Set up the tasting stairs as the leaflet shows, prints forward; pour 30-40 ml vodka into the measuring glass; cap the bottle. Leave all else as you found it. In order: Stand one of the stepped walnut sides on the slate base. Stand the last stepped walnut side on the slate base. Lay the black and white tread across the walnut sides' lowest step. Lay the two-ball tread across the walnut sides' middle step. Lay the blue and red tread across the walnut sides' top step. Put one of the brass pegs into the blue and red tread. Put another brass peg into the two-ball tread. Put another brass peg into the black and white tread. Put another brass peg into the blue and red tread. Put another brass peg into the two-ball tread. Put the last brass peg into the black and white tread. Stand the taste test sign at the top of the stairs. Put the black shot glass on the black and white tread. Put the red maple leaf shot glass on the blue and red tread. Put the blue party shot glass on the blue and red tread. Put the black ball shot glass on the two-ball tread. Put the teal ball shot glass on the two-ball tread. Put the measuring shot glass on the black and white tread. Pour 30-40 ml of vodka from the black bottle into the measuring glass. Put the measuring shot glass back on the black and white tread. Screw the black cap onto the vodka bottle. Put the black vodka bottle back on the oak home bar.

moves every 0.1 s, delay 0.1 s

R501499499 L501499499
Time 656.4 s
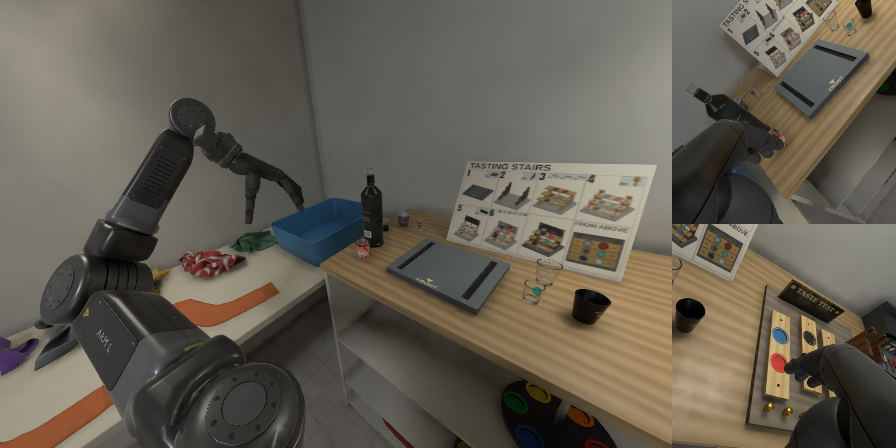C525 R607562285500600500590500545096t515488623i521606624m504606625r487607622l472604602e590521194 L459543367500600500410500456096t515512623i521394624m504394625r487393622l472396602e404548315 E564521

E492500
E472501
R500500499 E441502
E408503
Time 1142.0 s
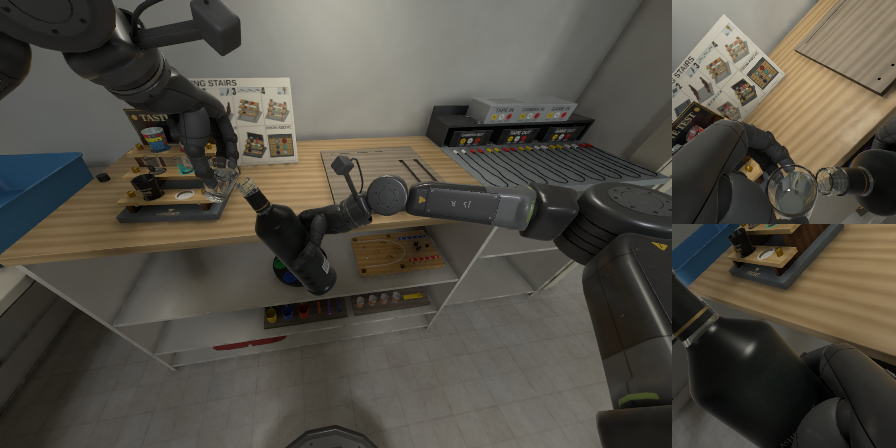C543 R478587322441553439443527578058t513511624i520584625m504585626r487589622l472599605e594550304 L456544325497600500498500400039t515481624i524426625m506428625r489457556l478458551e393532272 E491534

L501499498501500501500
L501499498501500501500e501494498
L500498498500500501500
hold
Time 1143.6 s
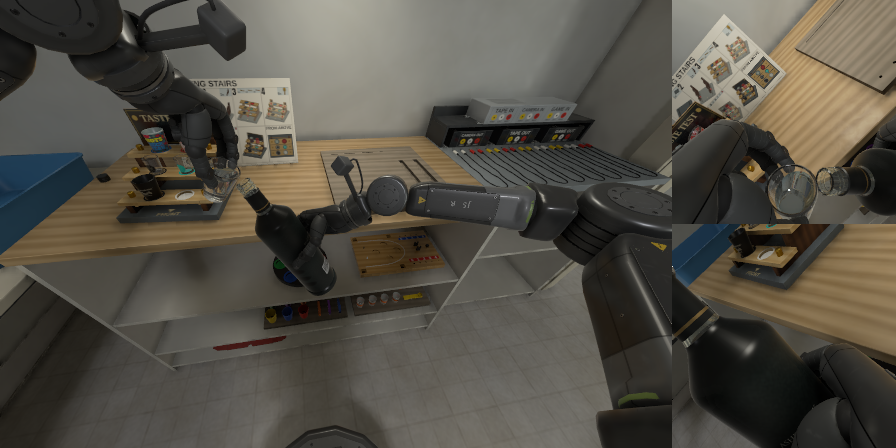C543 R478587322441553439443527578058t513511624i520584625m504585626r487589622l472599605e594551304 L456544325495600500498500400039t515481624i524426625m506428625r489457556l478458551e393530271 E491534

hold
L501498498500500501500
L501498498500500502500
hold
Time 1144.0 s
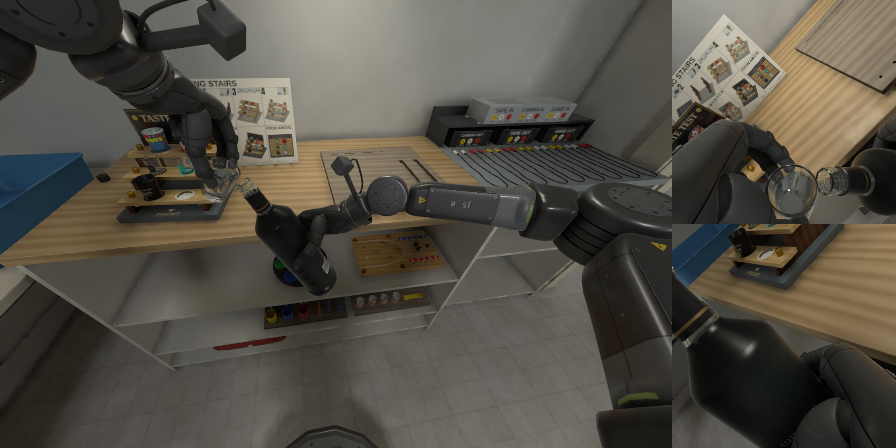C543 R478587322441553439443527578058t513511624i520584625m504585626r487589622l472599605e594551304 L456544325494600500498500400039t515481624i524426625m506428625r489457556l478458551e393530271 E491534

hold
hold
hold
hold
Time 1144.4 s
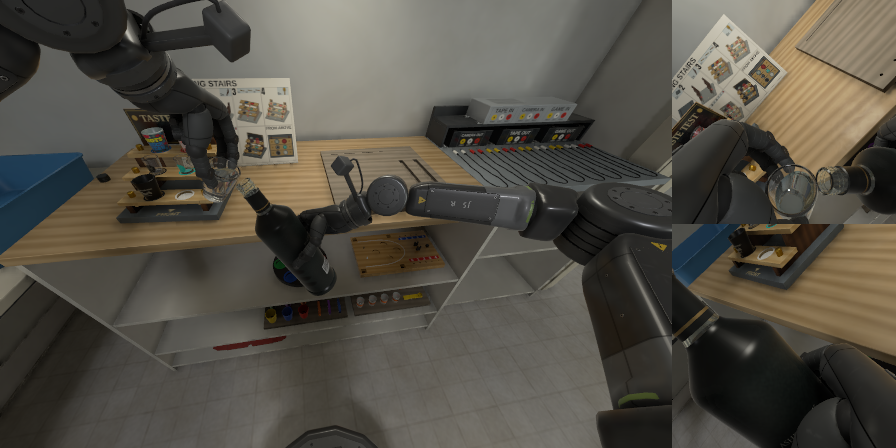C543 R478587322441553439443527578058t513511624i520584625m504585626r487589622l472599605e594551304 L456544325493600500498500400039t515481624i524426625m506428625r489457556l478458551e393530272 E491534

hold
hold
hold
L500499499501500501500
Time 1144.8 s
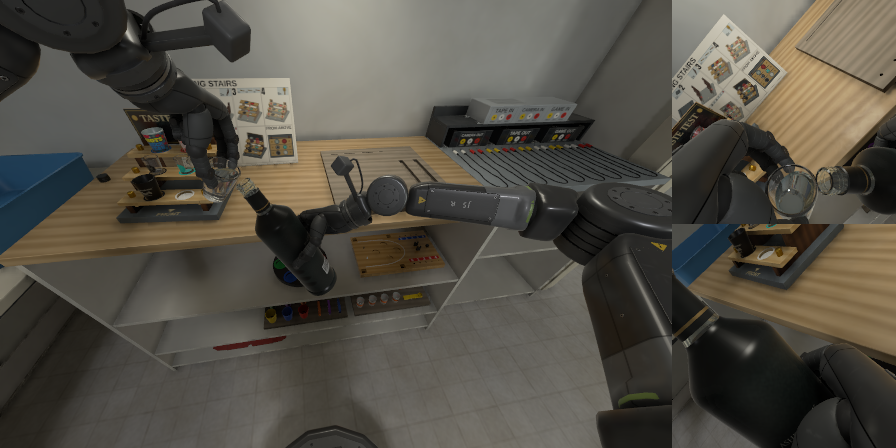C543 R478587322441553439443527578058t513511624i520584625m504585626r487589622l472599605e594551304 L456544325493600500498500400039t515481624i524426625m506428625r489457556l478458551e393530272 E491534

hold
L501498498500500501500
L501498498500500501500
L500498498500500501500
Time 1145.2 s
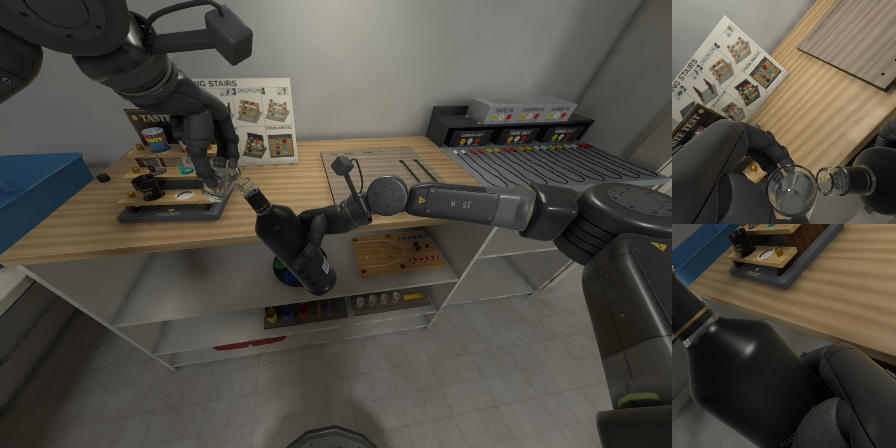C543 R478587322441553439443527578058t513511624i520584625m504585626r487589622l472599605e594551304 L456544325492600501498501400039t515481624i524426625m506428625r489457556l478458551e394530272 E491534

hold
hold
hold
Rt505537492m500486497r501496499
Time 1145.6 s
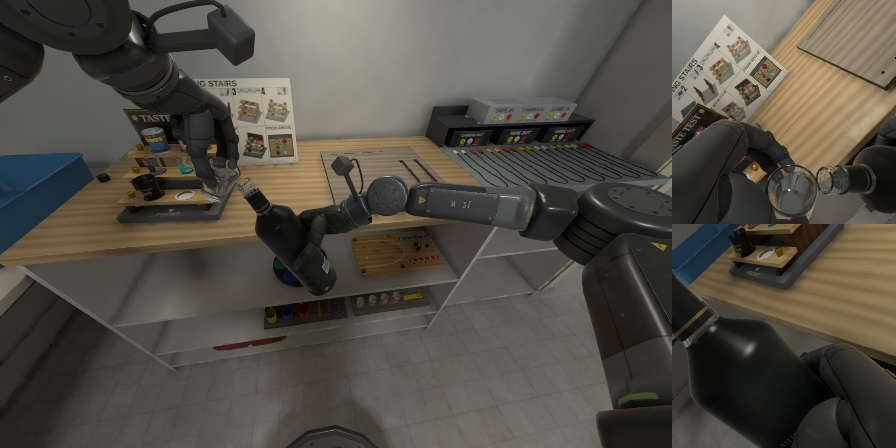C543 R478587322441553439443527578058t513511624i520584625m504585626r487589622l472599605e594551304 L456544325491600501498500400039t515481624i524426625m506428625r489457556l478458551e394529272 E491534

hold
hold
hold
hold
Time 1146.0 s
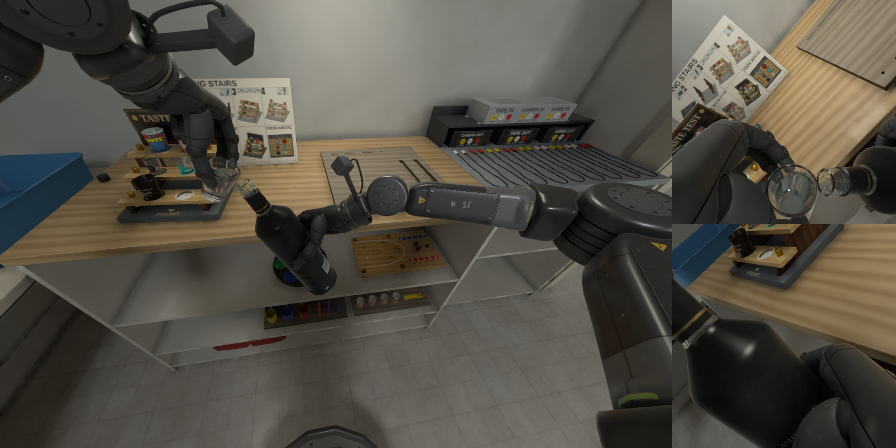C543 R478587322441553439443527578058t513511624i520584625m504585626r487589621l472599605e594551304 L456544325491600501498500400039t515481624i524426625m506428625r489457556l478458551e394529272 E491534

hold
hold
hold
hold
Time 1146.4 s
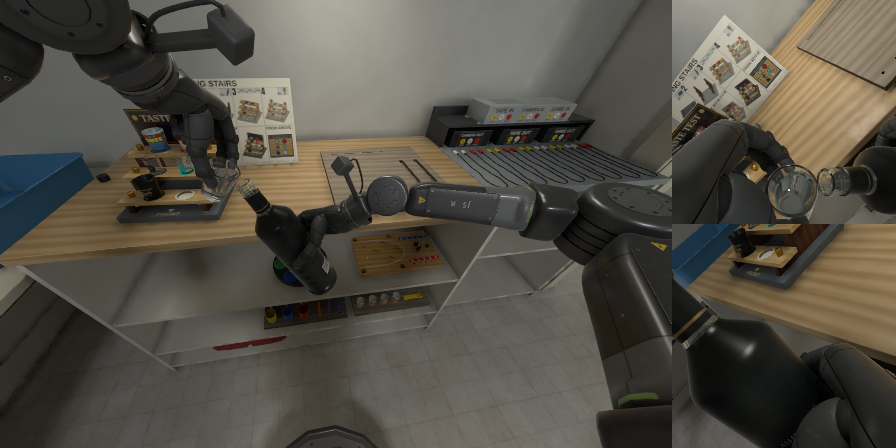C543 R478587322441553439443527578058t513511624i520584625m504585626r487589621l472599605e594551304 L456544325491600501498500400039t515481624i524426625m506428625r489457556l478458551e394529272 E491534

hold
hold
hold
hold
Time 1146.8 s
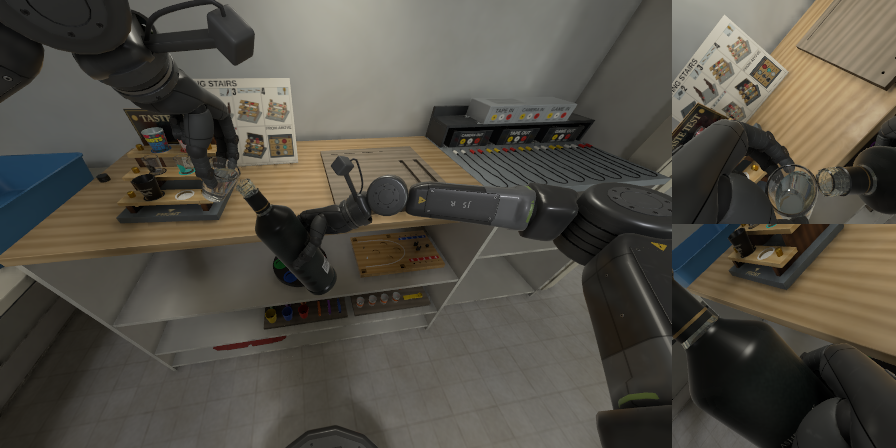C543 R478587322441553439443527578058t513511624i520584625m504585626r487589621l472599605e594551304 L456544325491600501498500400039t515481624i524426625m506428625r489457556l478458551e394529272 E491534

hold
L502498499
L503497499
L503497498
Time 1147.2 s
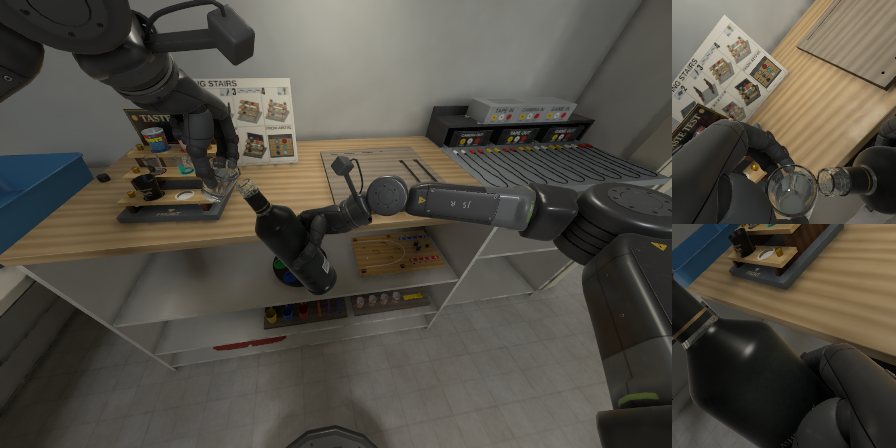C543 R478587322441553439443527578058t513511624i520584625m504585626r487589621l472599605e594551304 L456544325491600501498500400039t515481624i524426625m506428625r489457556l478458551e394529272 E491534

L503498498
hold
L501498499
Rt507537492r500495500
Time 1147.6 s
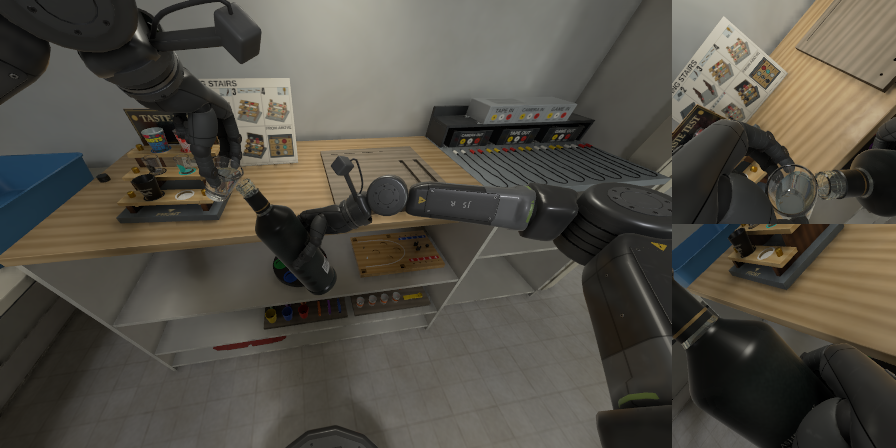C543 R478587322441553439443527578058t513511624i520584625m504585626r487589621l472599605e594551304 L457543325491600501498500400039t515481624i524426625m506428625r489457556l478458551e395529273 E491534

hold
hold
hold
hold
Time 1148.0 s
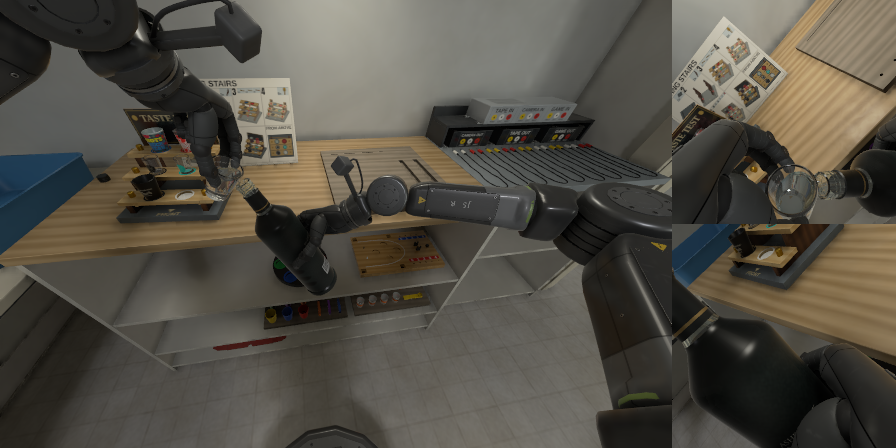C543 R478587322441553439443527578058t513511624i520584625m504585626r487589621l472599605e594551304 L457543325491600501498500400039t515481624i524426625m506428625r489457556l478458551e395529273 E491534

hold
hold
hold
hold
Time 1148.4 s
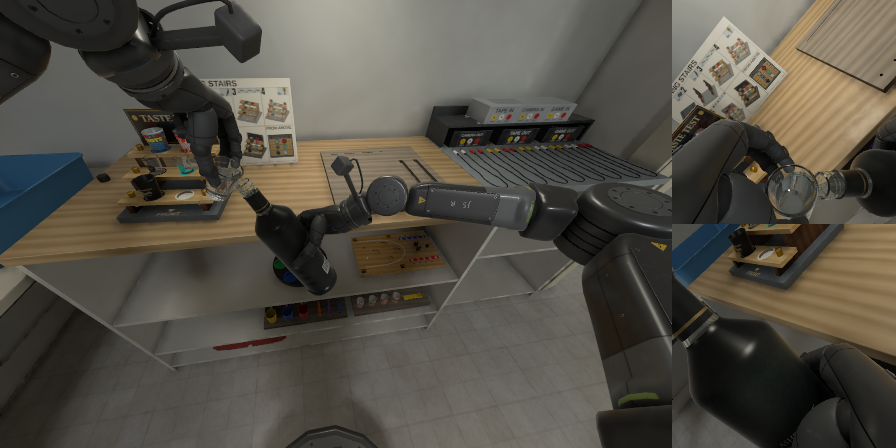C543 R478587322441553439443527578058t513511624i520584625m504585626r487589621l472599605e594551304 L457543325491600501498500400039t515481624i524426625m506428625r489457556l478458551e395529273 E491534

L500499498501501501500e499494496
L501499498501501502500e500490495
L500498498500500502500e500492496
Rt504537491 L501497498e501496499
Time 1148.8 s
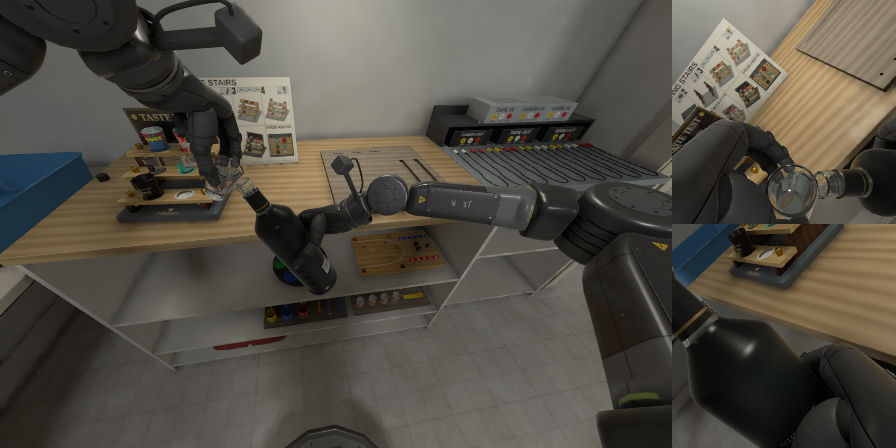C543 R478587321441553439443527578058t513511624i520584625m504585626r487589621l472599605e594550304 L457543325490599501498501400039t515481624i524426625m506428625r489457556l478458551e394527271 E491534

L501499499500500501500e501498500
Le501498500
hold
hold
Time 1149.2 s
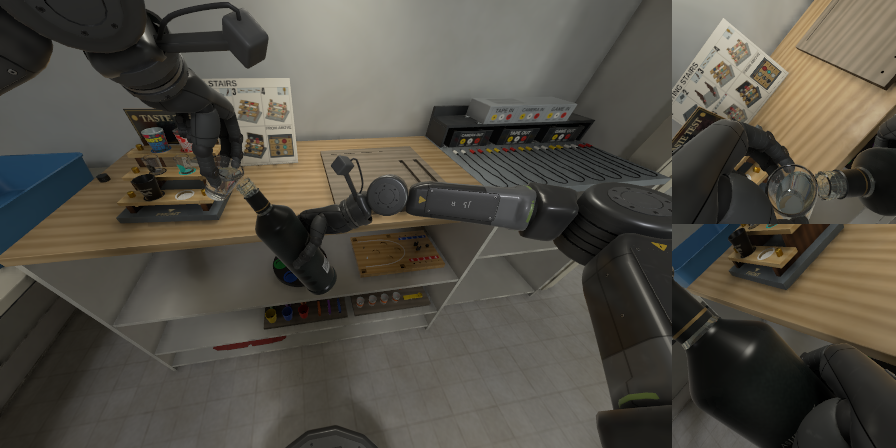C543 R478587322441553439443526578058t512512624i520584625m504585626r487589622l472599605e594551304 L457543325488599501498501400039t515481624i524426625m506428625r489457556l478458551e395525271 E491534

hold
hold
hold
hold
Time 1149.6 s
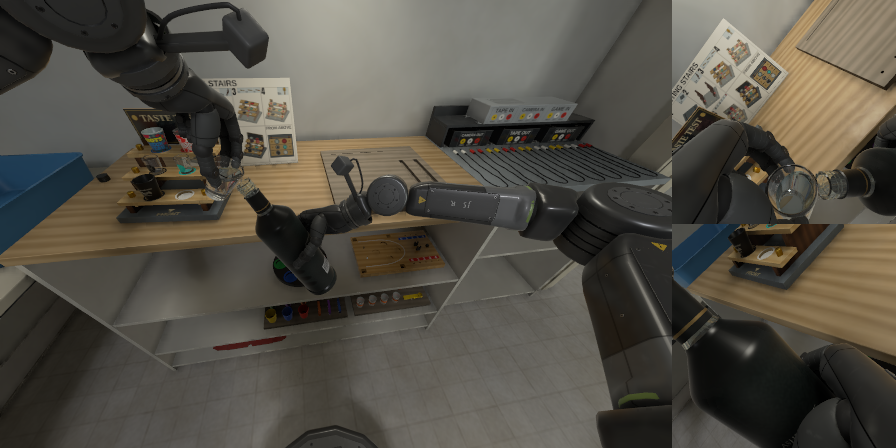C543 R478587322441553439443527578058t512512624i520584625m504585626r487589622l472599605e594551304 L457543325488599501498501400039t515481624i524426625m506428625r489457556l478458551e395525271 E491534

hold
hold
hold
hold
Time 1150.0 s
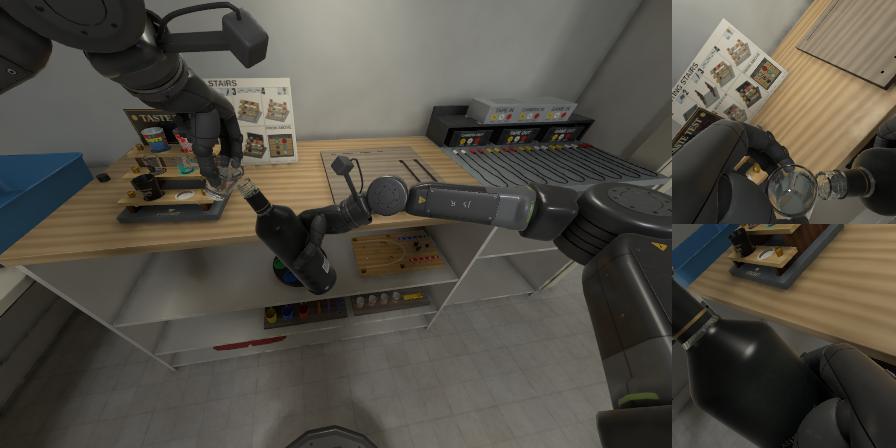C543 R478587322441553439443527578058t512512624i520584625m504585626r487589622l472599605e594551304 L457543325488599501498501400039t515481624i524426625m506428625r489457556l478458551e395525271 E491534

L500498498
hold
hold
hold
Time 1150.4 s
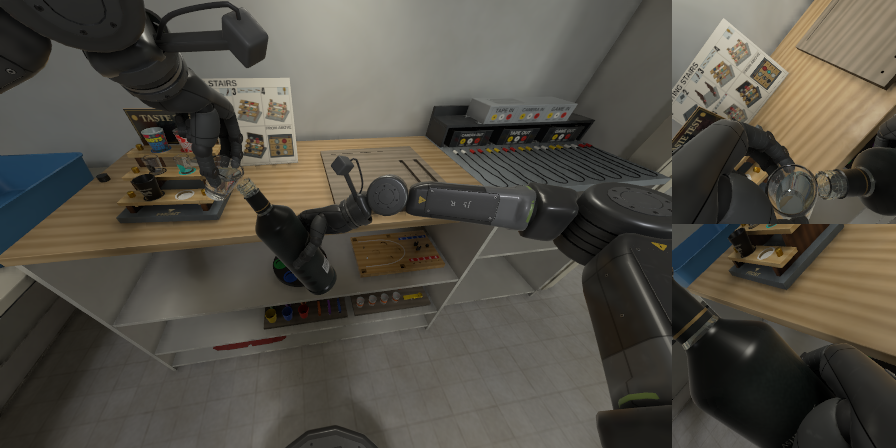C543 R478587322441553439443527578058t512512624i520584625m504585626r487589622l472599605e594551304 L457543325488599501498501400039t515481624i524426625m506428625r489457556l478458551e395525271 E491534

hold
hold
hold
hold
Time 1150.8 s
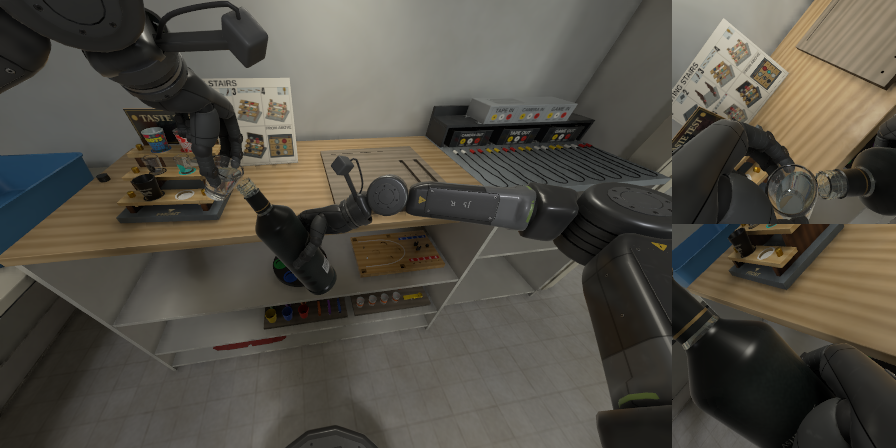C543 R478587322441553439443527578058t512512624i520584625m504585626r487589622l472599605e594551304 L457543325488599501498501400039t515481624i524426625m506428625r489457556l478458551e395525271 E491534

hold
hold
hold
hold
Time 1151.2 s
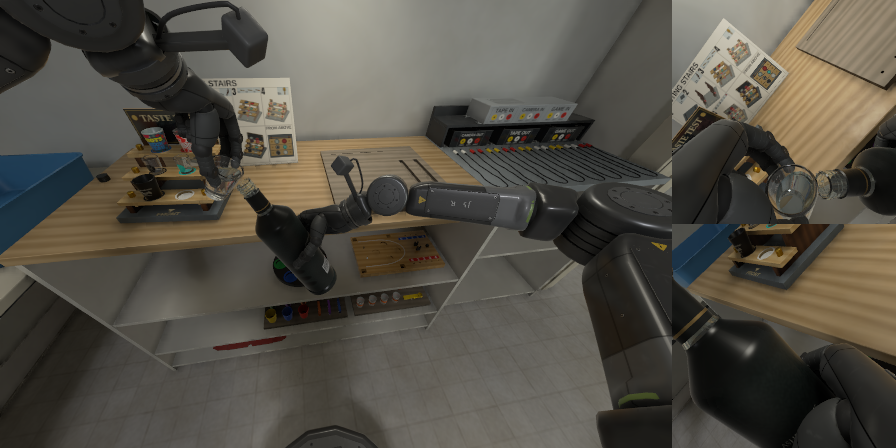C543 R478587322441553439443527578058t512512624i520584625m504585626r487589622l472599605e594551304 L457543325488599501498501400039t515481624i524426625m506428625r489457556l478458551e395525271 E491534

hold
hold
hold
hold
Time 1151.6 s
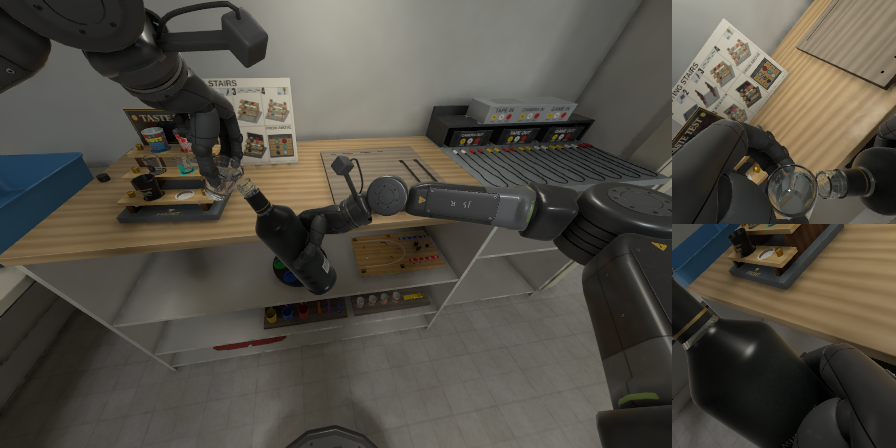C543 R478587322441553439443527578058t512512624i520584625m504585626r487589622l472599605e594551304 L457543325488599501498501400039t515481624i524426625m506428625r489457556l478458551e395525271 E491534

hold
hold
hold
hold
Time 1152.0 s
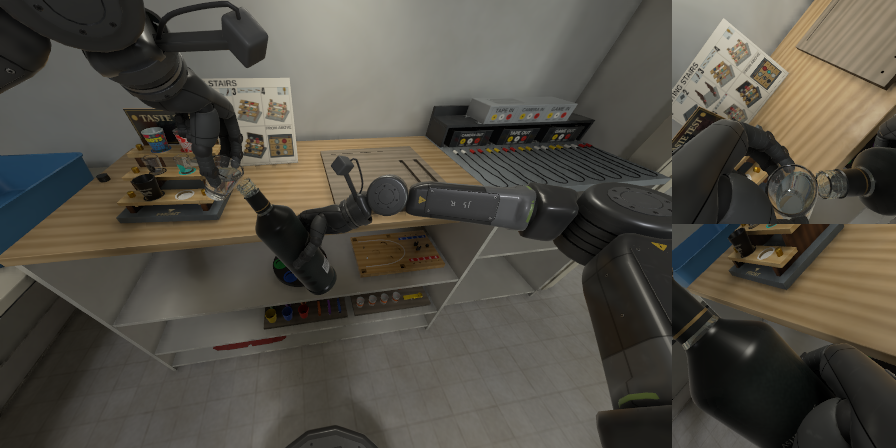C543 R478587322441553439443527578058t512512624i520584625m504585626r487589622l472599605e594551304 L457543325488599501498501400039t515481624i524426625m506428625r489457556l478458551e395525271 E491534

L500499499500500501500
hold
L501498498500500501500
L501498498500500501500
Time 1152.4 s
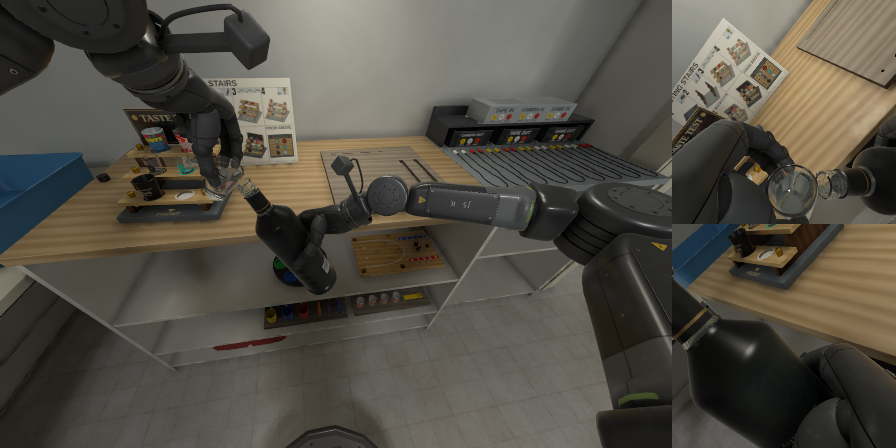C543 R478587322441553439443527578058t512512624i520584625m504585626r487589622l472599605e594551304 L457543325488599501498501400039t515481624i524426625m506428625r489457556l478458551e395525271 E491534

L501498498500500502500
hold
hold
L500499499500500501500
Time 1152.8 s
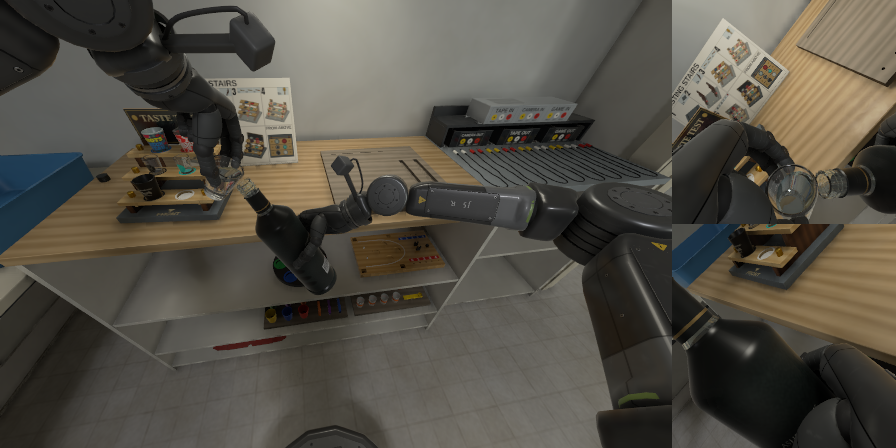C543 R478587322441553439443527578058t512512624i520584625m504585626r487589622l472599605e594551304 L457543325486599501498500400039t515481624i524426625m506428625r489457556l478458551e396524271 E491534

hold
hold
hold
hold
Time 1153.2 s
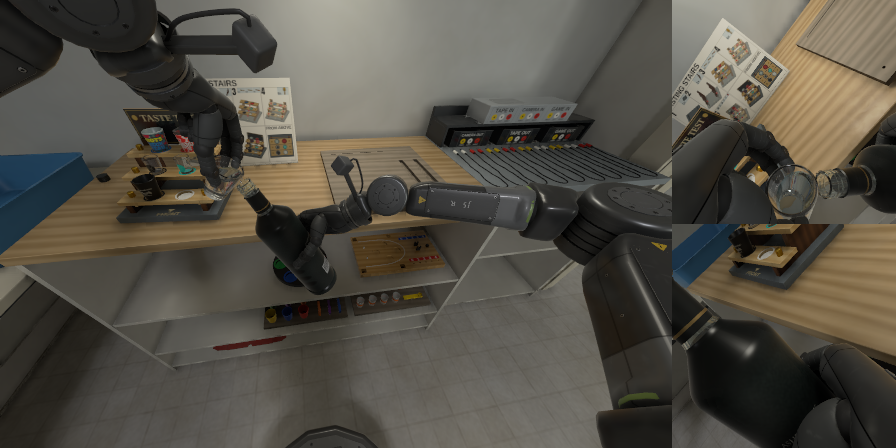C543 R478587322441553439443527578058t512512624i520584625m504585626r487589622l472599605e594551304 L457543325485599501497500400039t515481624i524426625m506428625r489457556l478458551e396524271 E491534

hold
hold
hold
hold
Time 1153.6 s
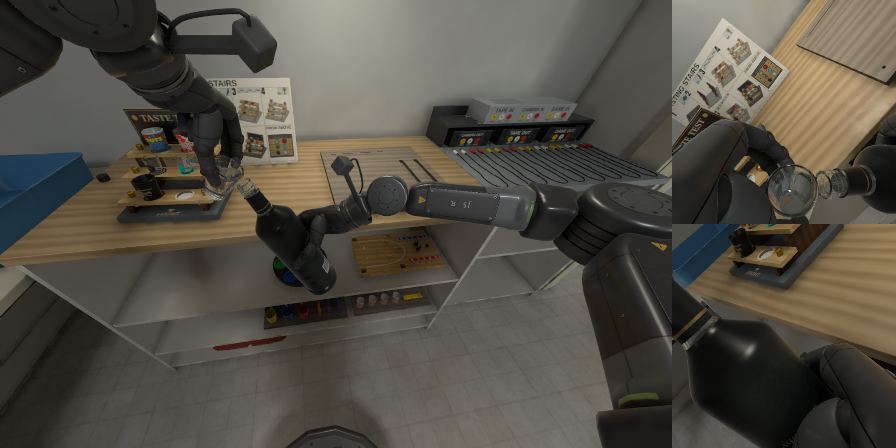C543 R478587322441553439443527578058t512512624i520584625m504585626r487589622l472599605e594551304 L457543325485599501498500400039t515481624i524426625m506428625r489457556l478458551e396524271 E491534

hold
hold
hold
hold
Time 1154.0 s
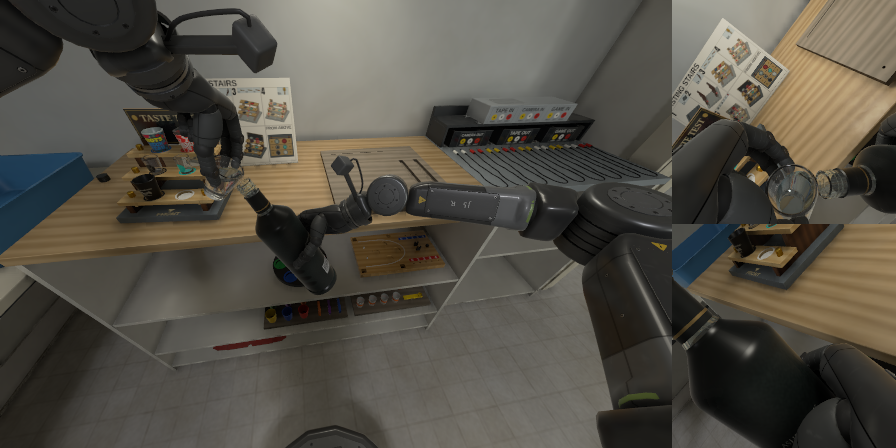C543 R478587322441553439443527578058t512512624i520584625m504585626r487589622l472599605e594551304 L457543325485599501498500400039t515481624i524426625m506428625r489457556l478458551e396524271 E491534

hold
hold
hold
hold
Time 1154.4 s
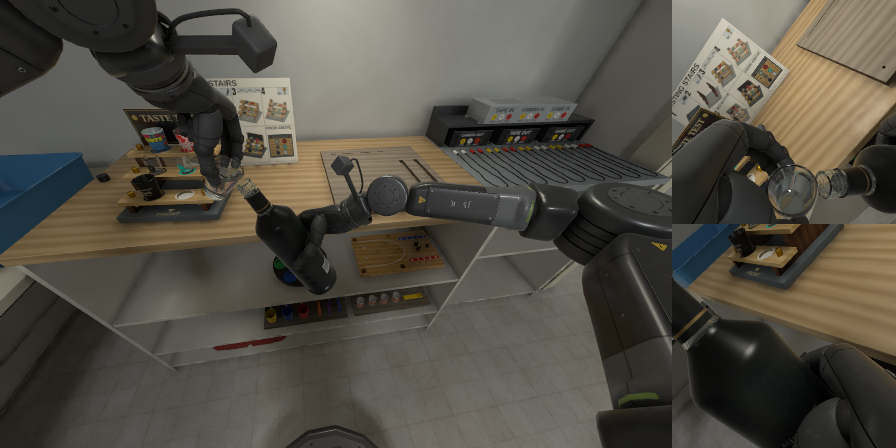C543 R478587322441553439443527578058t512512624i520584625m504585626r487589622l472599605e594551304 L457543325485599501498500400039t515481624i524426625m506428625r489457556l478458551e396524271 E491534

hold
hold
hold
L500498498500500498500
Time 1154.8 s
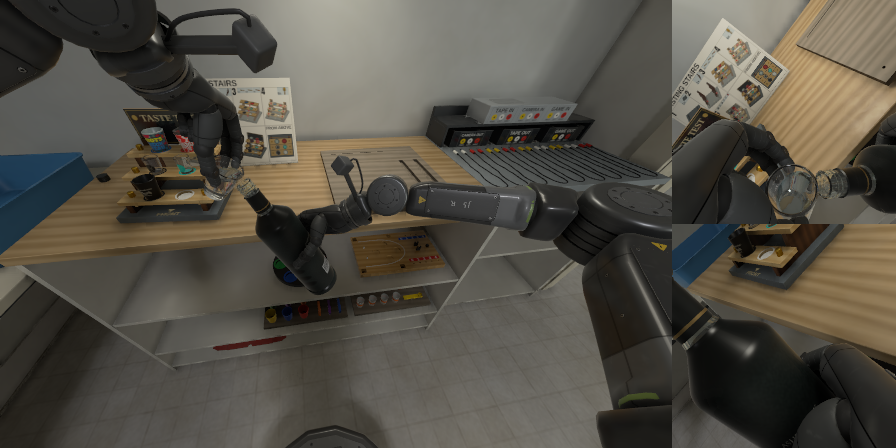C543 R478587322441553439443527578058t512512624i520584625m504585626r487589622l472599605e594551304 L457543325485599501498500400039t515481624i524426625m506428625r489457556l478458551e396524271 E491534

L499498498500500497500
L498498498500500495500
L498498498500500494500
L498498499500500494500
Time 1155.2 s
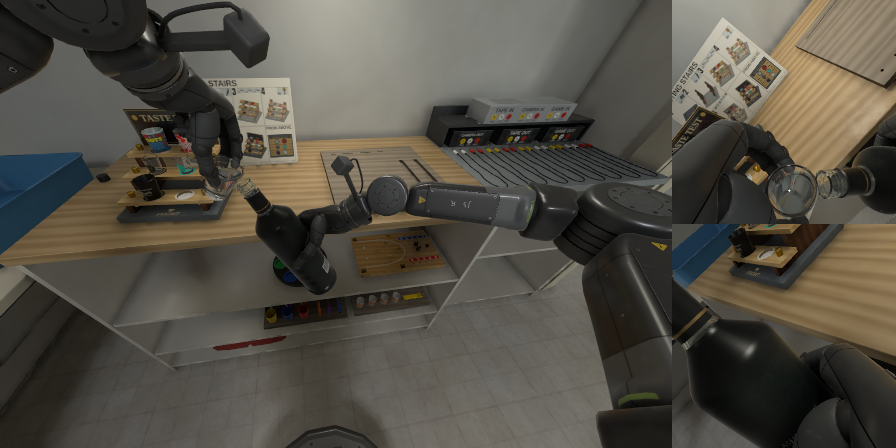C543 R478587322441553439443527578058t512512624i520584625m504585626r487589622l472599605e594551304 L457543325489599500498500400039t515481624i524426625m506428625r489457556l478458551e395525271 E491534

L498498499500500494500
L498498499500500494500
L497498498500500494500
L496499498500500494500
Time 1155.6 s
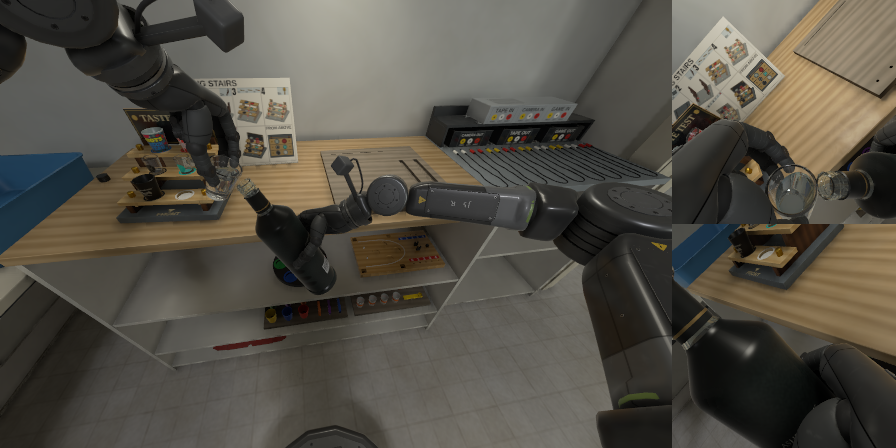C543 R478587322441553439443527578058t512512624i520584625m504585626r487589622l472599605e594551304 L456543325498600500498500400039t515481624i524426625m506428625r489457556l478458551e392528269 E491534

L496499498500500494500
L496499499500499493500
L496499499500500491500
L494499499500500489500
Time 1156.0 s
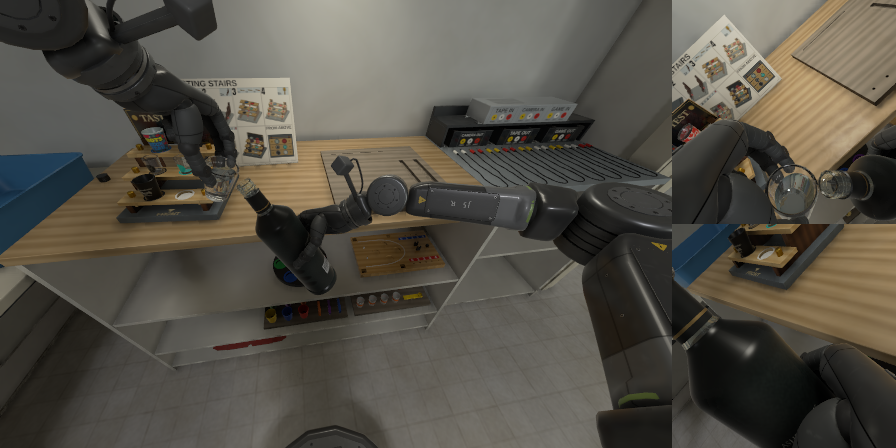C543 R478587322441553439443527578058t512512624i520584625m504585626r487589622l472599605e594551304 L455543325507600500498500400039t515481624i524426625m506428625r489457556l478458551e389531267 E491534

L492499498500500488500
L490499498500500487500
L489499499500500486500
L488499499500500486500
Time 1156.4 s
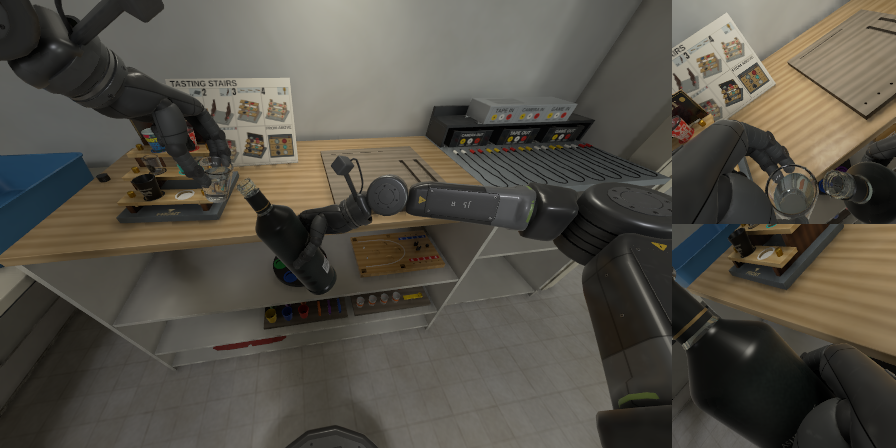C543 R478587322441553439443527578058t512512624i520584625m504585626r487589622l472599605e594551304 L453543325524597500498501400039t515481624i524426625m506428625r489457556l478458551e383537263 E491534

L489499499500500486500
L492500499500500487500
L494500499500500489500
L496499498500500491500
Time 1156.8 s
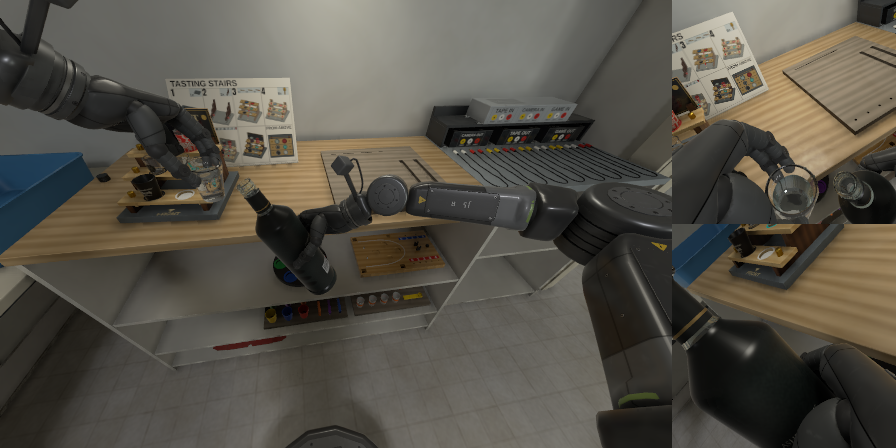C543 R478587322441553439443527578058t512512624i520584625m504585626r487589622l472599605e595551304 L449543325543590500498501400039t515481624i524426625m506428625r489457556l478458551e377544258 E491534

L497499498500500493500
L499499499500500496500
L500499499
hold
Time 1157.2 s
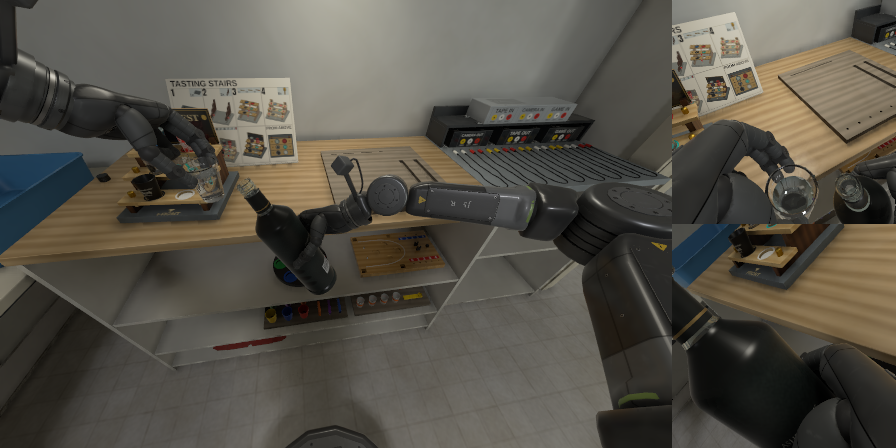C543 R478587322441553439443527578058t512512624i520584625m504585626r487589622l472599605e595551304 L448544325552586500498501400039t515481624i524426625m506428625r489457556l478458551e375547255 E491534

hold
hold
hold
hold
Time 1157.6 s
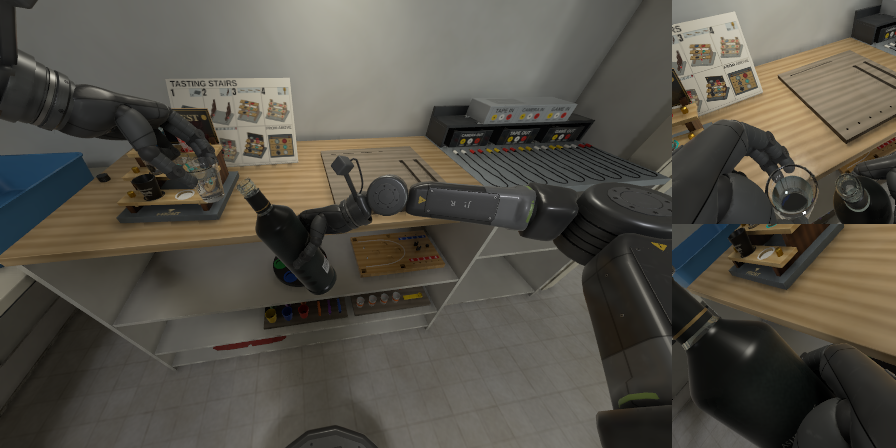C543 R478587322441553439443527578058t512512624i520584625m504585626r487589622l472599605e594551304 L448544325552586500498501400039t515481624i524426625m506428625r489457556l478458551e375547255 E491534

L502498498
hold
hold
L501499499
